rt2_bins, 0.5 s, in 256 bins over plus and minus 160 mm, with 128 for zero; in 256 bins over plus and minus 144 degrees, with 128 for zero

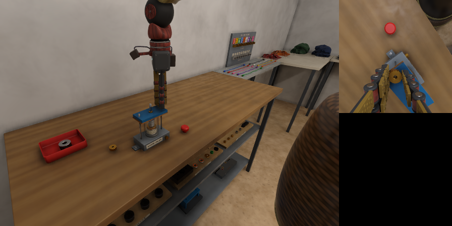R 548 265 151, 0 -1 -100, -94 34 0, 24. Camera 52 501 409, 77 -42 -49, -47 -88 1

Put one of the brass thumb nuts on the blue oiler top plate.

0 128 128 128 128 128 105 190
